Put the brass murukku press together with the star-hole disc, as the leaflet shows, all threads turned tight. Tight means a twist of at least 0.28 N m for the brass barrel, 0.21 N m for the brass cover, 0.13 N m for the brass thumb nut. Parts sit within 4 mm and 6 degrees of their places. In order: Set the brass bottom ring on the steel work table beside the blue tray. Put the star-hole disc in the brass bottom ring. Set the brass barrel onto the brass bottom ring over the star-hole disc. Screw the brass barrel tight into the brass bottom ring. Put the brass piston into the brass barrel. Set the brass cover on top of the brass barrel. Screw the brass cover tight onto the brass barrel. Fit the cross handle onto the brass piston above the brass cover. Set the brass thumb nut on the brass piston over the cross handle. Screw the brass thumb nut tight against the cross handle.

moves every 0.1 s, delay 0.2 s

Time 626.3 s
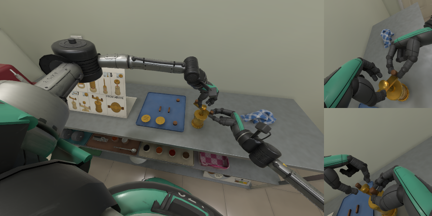C549 R557604326425531558561500579011t515533624i523558625m506559626r490543555l478542551e609576203 L547597336500600500409500458030t515476624i523430626m506431625r490460565l479462558e441536324 E523546

L500507500500457500500
L500506500500470501500
L500503500500486501500
hold
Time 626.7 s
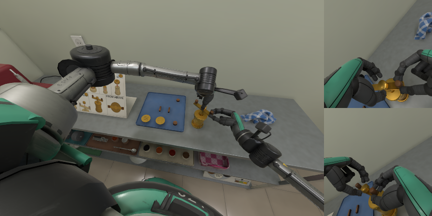C549 R557604326425531558561500579011t515533624i523558625m506559626r490543555l478542551e609576203 L548598336501600500454500411030t515476624i523430626m506431625r490460566l479461559e451539324 E523546

hold
hold
Ri499493498m500494497
Lt500497500i500504500m500502501
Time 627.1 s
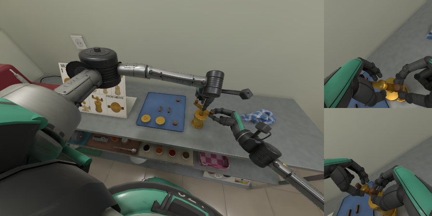C549 R557604326425531558561500579011t515533624i523558625m506559626r490543555l478542551e609576202 L548599336501600500466500406030t515476624i523430626m506431625r490460566l479461559e454540324 E523546

L498500501t500495500i500506500m500504501
Li500506500m500505500
Lt499500500i500506500m500506500
L499501501i500501500m500506500
Li500501499m500505500
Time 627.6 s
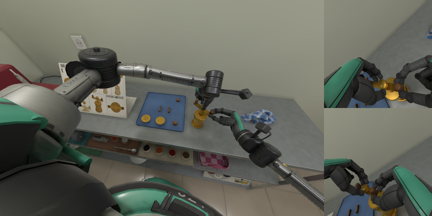C549 R557604326425531558561500579011t515533624i524558625m506559625r490543555l478542551e609576202 L547599336500600500466500406024t516473625i523435626m506434626r490460566l479461559e454540324 E523546

L500502500500501500500m500506500
L500502500500508500500t500497499i500503499m500501499e494495501
L500502500500515500500t502483496i499510498m500507497r500500498l500499499
L500501500500518500500t503471490i498515495m499512493r500500497l501500498
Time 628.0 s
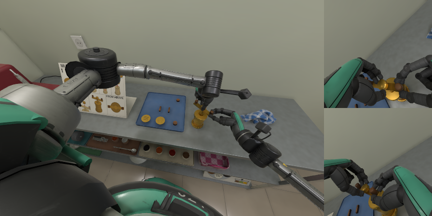C549 R557604326425531558561500579011t515533624i524558625m506559625r490543555l478542551e609576202 L547600337500600500465500406022t515475625i524436625m506440626r490460566l479461559e453540324 E523546

L500500500500519500500t504464485i497519493m499515491l501500497
L500499500500519500500t503466486m499514493r500500497l501499497
L500499500500519500500i497521492r500500497l501499497
L500499500500519500500r500500497
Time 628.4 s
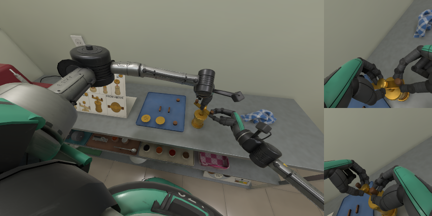C549 R557603326425531558561500579011t515532624i524558625m506559625r490543555l478542551e610576202 L547600337500600500444500417016t516471624i524436626m505443624r490460564l479461557e448539324 E523546

L500499500500519499500t500468486i496522492m501510495r500500497l500500498
L500500499500519499500e491497499
L501500499500519500500t498468486i496523491r500499497l500500498
L501500498499520500500
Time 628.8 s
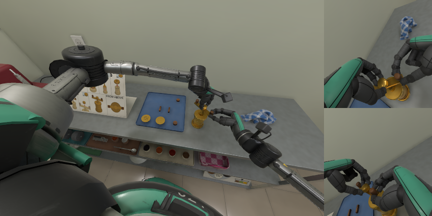C549 R557604326425531558561500579011t515532625i523557625m506558625r490543555l478542551e609576202 L547600337500600501424500435015t519470624i524436626m505446624r490460560l479460554e443539324 E523546

L501500498499518500500t502469487i497527490m499508497r500499498l500499498
L501500497499511500500t509474489i497522492m499508497r500499498
Lm499510495
Lm499512494r500499499l500499499
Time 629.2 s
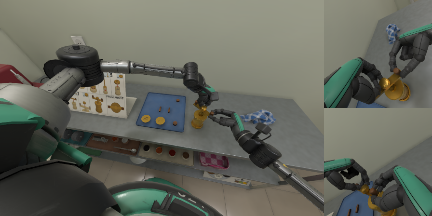C549 R558604326425531558561500579011t514532624i523557625m506558625r490543555l478542551e609576202 L547601338500600501409500458000t509459620i521442624m506449622r490459557l479460552e441538324 E523546

Lt507478489i500510496m498513494r499498499
Lt503511504i502488504m499491503r500502510l501502509
Lt503516504i502486503m499486502
Rt503515496i499494498m500492497 L500500498t503521503i502483502m500484501
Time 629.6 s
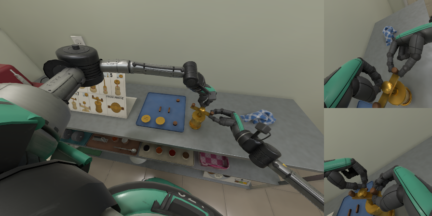C549 R557604326425531558561500579011t513533624i523557625m506560626r490543555l478542551e609576202 L547601337500600500408500461000t512457621i521451622m508448623r490458556l478459551e441538324 E523546

Lt504522503i502486501m499487501r500500502l500500502
Lt504519501m499493500
Rt503515496m499490495 Lt504516501
L499501499t505512501i500499500
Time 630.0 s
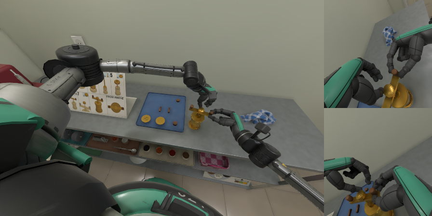C549 R557604326425531558561500579011t513533624i524557625m507561627r490543555l478542551e609576202 L548600337500600500408501461023t513470623i523433625m507432625r490460566l479461560e441538324 E523546

hold
Lt504501500
L500497500t502497500
L500494499t501495500
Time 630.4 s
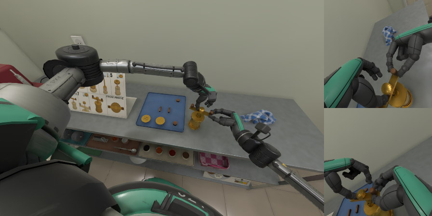C549 R557604326425531558561500579011t515532625i524557625m507560626r490543555l478542551e609576202 L547601337500600500408500461043t516487625i524429626m506429625r490460566l479461560e441538324 E523546

Rt503515495 L500492499t501493500
L501492500t500492500
L501495500t500492500
Lt499494500
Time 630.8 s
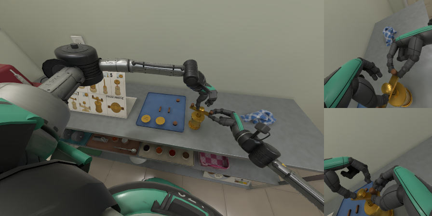C549 R557604327425531558561500579011t515532625i524557625m507560626r490543555l478542551e609576202 L547599336500600500408500461041t517485625i524429626m506429625r490460566l479461560e440538324 E523546

Lt499495500
hold
hold
hold
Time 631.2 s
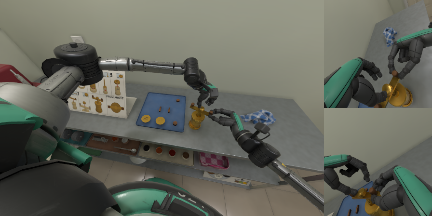C549 R557604327425531558561500579011t516532625i524558625m507559626r490543555l478542551e609576202 L547598337500600500408500461034t516478625i524429626m506429625r490460566l479461560e441537324 E523546

Rt501511497i499496499m499494498 L499500499500489500500t500497499i500501499e502496501
Rt500503499i500499499m500498499 L497500498500476500500i500502499m500502500
Rt500499500i500501500m500501500 L496499497500465500500i500501500
Rt500499500i500501500m500501500 L496499496500458500500
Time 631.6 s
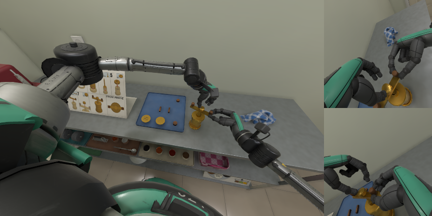C549 R557604326425531558561500579011t516532625i524558625m507559626r490543555l478542551e609576202 L547597336500600500410500456032t515476625i524429625m506429625r490460566l479461560e441536324 E523546

Rt500498500i500502500m500502500 L496500497500454500500t501500500
Rt500497500i500503500m500502500 L496499497500453501500t500501500e532501500
R500500500t500494500i500507500m500506499r500499502l500499501 L496499497500458501500e534501498
Rt500496500i500507500m500506499r500498504l500498504 L497499497501466501500e529502497
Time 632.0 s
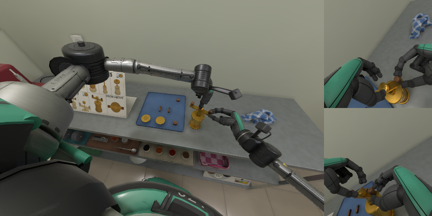C549 R557603326425531558561500579015t516531625i524559625m507561626r490543555l478542551e609576202 L545597335501600499448500415029t515474624i524430625m506431625r490460566l479461560e447537324 E523546

Rr501496505l501497504 L498500498500479501500
Rt499500500m499502500r500499506l501499505
Rm499500500r500500503 L499500500500499500500
Rr500500502l500500503 L499499501
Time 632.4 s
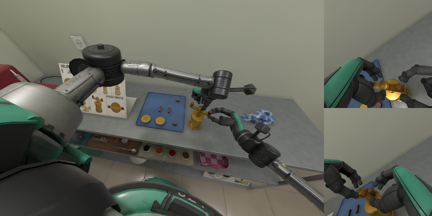C549 R557604327425531558561500579026t516526625i524567625m507567625r490541559l478540554e609576203 L544597335500600500494500400030t515475624i524430625m506431625r490460566l479461560e458538323 E523546

Rr500500502
Rl500500502 L500500500
R497500502r500500502 L500502500
R494500505r500500502l501500501 L500504500
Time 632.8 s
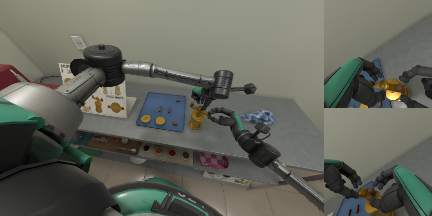C549 R557604326425531558561500579026t515526625i524567625m506567625r490540563l478539558e609576202 L544597335500600500495500400030t515475624i524430625m506431625r490460566l479461560e458538323 E523546

L500505500
R497499501 L500506501
hold
hold
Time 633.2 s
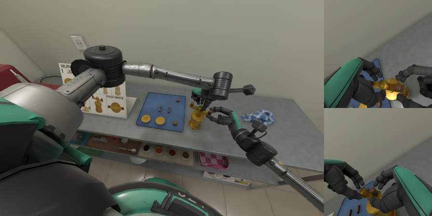C549 R556604328425531558561500579026t515526625i524567625m506567625r490540566l479539559e609577204 L544598335500600500494500400030t515475624i524430625m506431625r490460566l479461560e458539323 E523546

R500500500
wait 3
Lt500497500i500505500m500504500
hold
Li500505500m500505500
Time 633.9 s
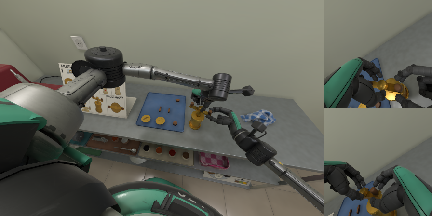C549 R556604328425531558561500579026t515526625i524567625m506567625r490540566l479539559e609577204 L544599335500600500494500400030t515475624i524430625m506431625r490460566l479461560e458540323 E523546

Lt500502500i500505500m500505500
Li500505500m500505500
Li500501500m500505500
Lm500505500
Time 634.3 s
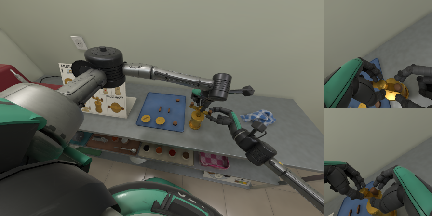C549 R556604328425531558561500579026t515526625i524567625m506567625r490540566l479539559e609577204 L544599335500600500494500400023t515474624i524436626m506436625r490460566l479461560e458540323 E523546

Lt500499500i500502499m500500499
L500500499t501489498i499507498m500504498r500499499l500500499
Lt502482496i499510497m500507496r500500497l501500497
Lt502478494i498512497m499510496
Lt502479493i498512496m499510495r500500497l501500497
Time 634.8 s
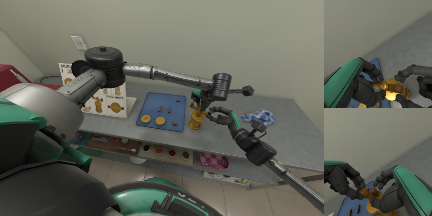C549 R556604328425531558561500579026t515526625i524567625m506567625r490540566l479539559e609577204 L544599335500600500494500400020t515474624i524439625m506440625r490460565l479461559e458540323 E523546

L500502499t502482495m499508497r500500497l500500497
Lt502491498i498509497m500505498r500500497
L500504500t501498500i499505499m500503499r500499498l500499498
Lt501501500i500503499m501501499l500499500
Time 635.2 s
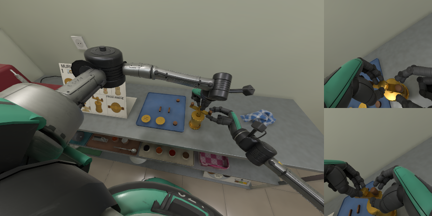C549 R556604328425531558561500579026t515526625i524567625m506567625r490540566l479539559e609577204 L544599335500600500495500400013t514469623i524441625m505442624r490460561l479461555e458539323 E523546

Lr500499501l500499501
Ll500500502
L500504499
Rt500506500i500495500m500495500
Lr500500501
Rt500506500i500495500m500495500
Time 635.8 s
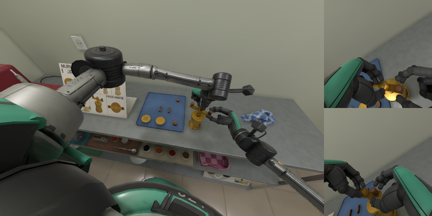C549 R556604328425531558561500579026t515526625i524567625m506567625r490540566l479539559e609577204 L544599335500600500495500400015t515471623i524441625m506442624r490459561l479460556e458540323 E523546

Ri500495500m500495500
Rt500500499i500495500m500495500 Li499503499m500500501l500500501
Ri500495500m500495500
Ri500495500m500501500
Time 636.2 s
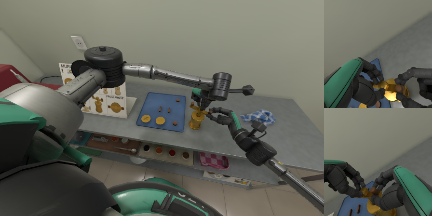C549 R556604328425531558561500579015t515531625i524560625m506561625r490540566l479539559e609577204 L544599336500600500495500400015t515471623i524441625m506442624r491459562l479460556e458540323 E523546

Rt500501500i500494500
Rt500505499i499498499m500496499
Rt501514496i498495497m500491497r500500498l500500498
Rt502522492i498491495m499488495r500500497
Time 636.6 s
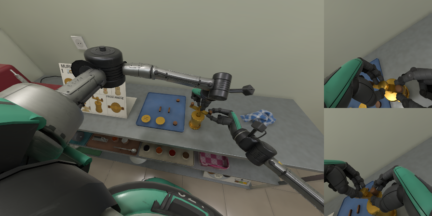C549 R556604328425531558561500579014t515530624i524556626m506561626r490540566l479539559e609577204 L544599335500600500495500400015t515471623i524441625m506442624r491459562l478460557e458539323 E523546

Rt503523492i498489496m499489495l501500497
Ri498489496m499488495r500500497
Rr500500497l501501498
Rl500500498
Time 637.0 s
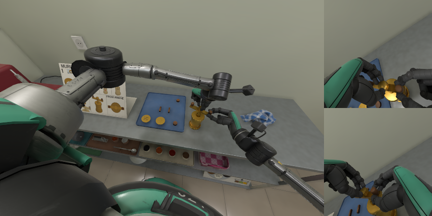C549 R555604328425531558561500579010t515532624i524556625m506559625r490540563l479539557e609577204 L544599335500600500495500400015t515471623i524441625m506442624r491459562l478460557e458539323 E523546

Rr500500497l500500498
hold
Rt502522492r500501497l500501498
hold
hold
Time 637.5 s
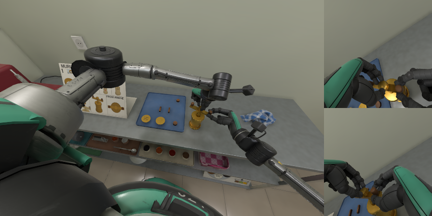C549 R556604328425531558561499579010t515532624i524556625m506558626r490540559l479540554e609577204 L544599335500600500495500400015t515471623i524441625m506442624r491459562l478460557e458539323 E523546

Rr499501498l500501498 Lt501499500i500502500
L500503499t499500500i500501500
Lt500501500i500499500m500499500
Rr500502499 Lt500502500i500498500m500498500
Lt500503500i500497500m500497500
Lt500504500i500497500m500496500
Lt500504500i500497500m500495501
hold
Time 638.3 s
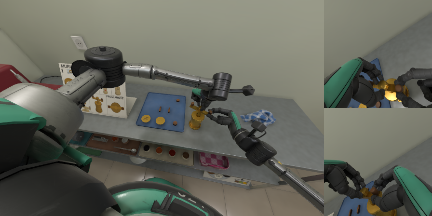C549 R555604328425531558561500579010t515532624i524556625m506558626r490543555l478542551e609577204 L544599335500600500494500400018t514473623i524438625m506441624r491459562l478460557e458540323 E523546

Lt501500500
Lt501498500i500497500m500497500r500500501l500500501
Lt501498501i500496500m500495500r500500502
Lt500499501l500500502
L500500500t500500501r500500502
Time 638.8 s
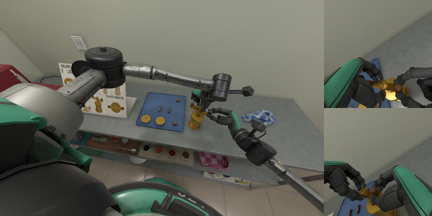C549 R555604328425531558561500579010t515532624i524556625m506558626r490543555l478542551e609577204 L544600335500600500494500400026t515476623i524435625m506436625r491459562l478460557e458540323 E523546

L500501500
L500502499r500501501l501501501
L500502499
L500502499
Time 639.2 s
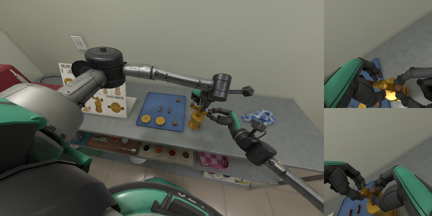C549 R555604328425531558561500579010t515532624i524556625m506558626r490543555l478542551e609577204 L544600335500600500494500400029t515475624i524431625m506432625r491459565l478460559e458540323 E523546

Lm500499500r500500501
hold
Li500499500
Lt500501500
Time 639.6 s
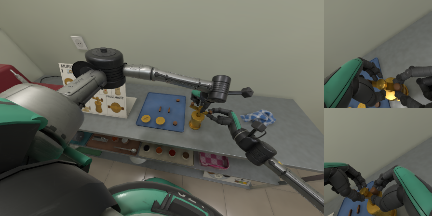C549 R555604328425531558561500579010t515532624i524556625m506558626r490543555l478542551e609577204 L544601335500600500494500400029t515475624i524431625m506431625r491460566l479461560e458540323 E523546

Lt500496500i500504500m500504500
L500499500
Lt500496500i500504500
Lt500501500i500504500m500504500
Li500504500m500504501
Li499500500m500504501
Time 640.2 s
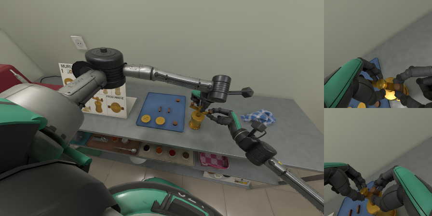C549 R555604328425531558561500579010t515532624i524556625m506558626r490543555l478542551e609577204 L544601335500600500494500400024t515473624i524435625m506434625r491460566l479461560e458540323 E523546

Lm500505500
Li500499500m500506500
Lt500498500i500501500m500501499
Rm499488494 Lt501488497i500506498m500505497r499500498l500499499
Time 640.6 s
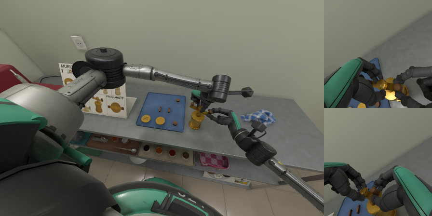C549 R555604328425531558561500579010t515532624i524556625m506558626r490543555l478542551e609577204 L544600335500600500494500400023t515475624i523436625m506439626r491460566l479461560e458540323 E523546

Lt502480494i499509497m499508495r499500497l500500497
Lt502478493i499510497m499511495
Lt503477493i498511497m499511495r500500497l501500497
Lr500500497
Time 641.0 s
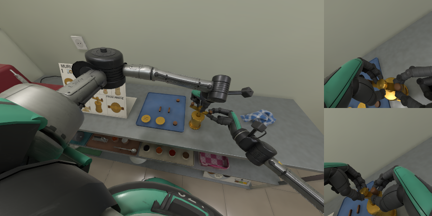C549 R556604328425531558561500579010t515532624i524556625m505558625r490543555l478542551e609577204 L544601335500600500494500400018t515472624i524437625m506440625r490460564l479461558e458540323 E523546

Lt503477492i498512496m500511495l501499498
L500500500r500500497l500500498
hold
Lr500499497l500500498
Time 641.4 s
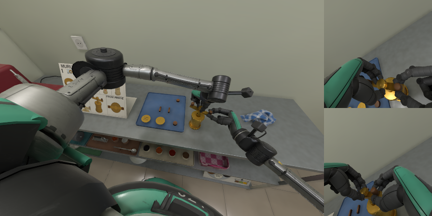C549 R556604328425531558561500579010t515532624i524556625m505558625r490543555l478542551e609577204 L544601335500600500494500400017t515471624i524438625m506441625r490460560l479460555e458540323 E523546

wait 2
L501500500500506500500r500499498l500499499
L501500500500513500500
L500501500500517500500
L500501500500518500500m499510496r500498499l500499499e485495502
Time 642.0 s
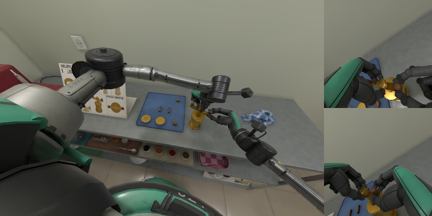C549 R556604328425531558561500579010t515532624i524556625m505558625r490543555l478542551e609577204 L544601335500600500491500400017t515471624i524438625m506441625r490459557l478460552e458540323 E523546

L500501500500518500500t500475491i498513496
L501501499500518500500t500472489i497515495m499511495l500499499
L501501499500517500500t499469487i497517493m500512494
L500501499500517500500t499468487i497519493m500512494
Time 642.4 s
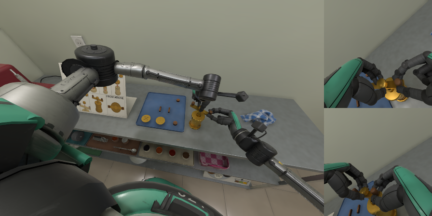C549 R555604328425531558561500579010t515532624i524555625m505558625r490543555l478542551e609577204 L544601335500600500467500406016t518471624i524437625m506443624r490457556l478459551e452538324 E523546

L500501500499518500500t498469487
L500501499499517500500t496469487
Rt501522492i498491496 L501501499500511500500e493496500
Lt495469487i499521492m500509496
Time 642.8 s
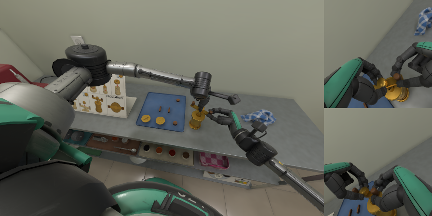C549 R555604328425531558561500579010t515532624i524555625m505558625r490543555l478542551e609577204 L544601335500600501445500417015t520470624i522436625m506444624r490457556l478458551e446538324 E523546

hold
Lt494470487
Lt497477491i498516494m499507496
L500500498t498492498i499505499m500503499
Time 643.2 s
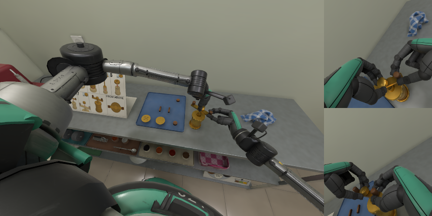C549 R555604328425531558561500579010t515531624i523554624m505557624r490543555l478542551e609577204 L544601335500600501437501422015t520469624i524435626m506444624r490457556l478458551e444537324 E523546

Lt501500500i499499500m500499500
L500499499t501501500i500499500
L500498499499499500500t500501500i500499500m500498500
L501496499499491500500t500502500i500498500m500498500
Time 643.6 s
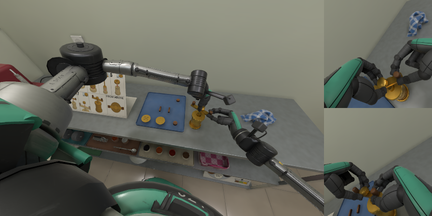C549 R556604328425531558561500579010t515531624i523554624m505557624r490543555l478542551e609577204 L544601335500600501437501422017t520471624i523434626m506443625r490457556l478458551e444537324 E523546

L502496499499482500500t499505500i500495500m500492500r500501501l500501501
L502497499500472500500t497506500m500489500r500501502
L502499499500466500500t496503500i500498500m500489500r500502506l501502505
L501501499500466500500t497500500i500502499m500494500r500501504l501501503e531503498
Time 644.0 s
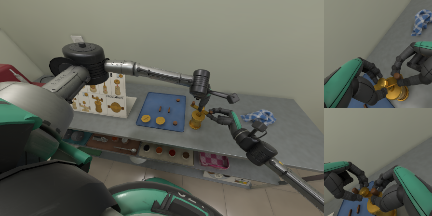C549 R556604328425531558561500579010t515531624i523554625m505557625r490543555l478542551e609577204 L544600335500600500447500415024t520474624i523431626m506439625r490457556l478458551e446537324 E523546

L501502499500472501500t498499500m500499500r500503504l501501506
L501501500500483501500i500502500m500502500r500501505
Ll500501504
Ll500500502
